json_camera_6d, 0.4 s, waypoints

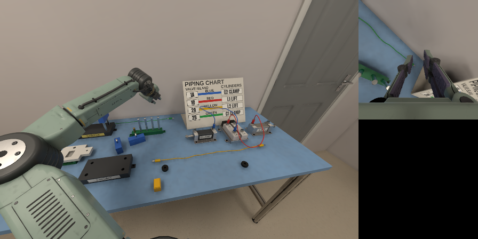R -140 -119 702, 4 13 99, 56 -83 9, 26. Base. Camera 488, 0 -82 -57
{"arm": {"position": [-0.140, -0.119, 0.702], "rotation": [-0.830, -0.547, 0.110, 0.557, -0.826, 0.088], "gripper": 0.026}, "base": [0.000, 0.000, 0.000]}

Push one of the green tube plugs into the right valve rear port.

{"arm": {"position": [-0.139, -0.119, 0.702], "rotation": [-0.829, -0.548, 0.109, 0.557, -0.826, 0.087], "gripper": 0.026}, "base": [0.021, 0.028, -0.019]}
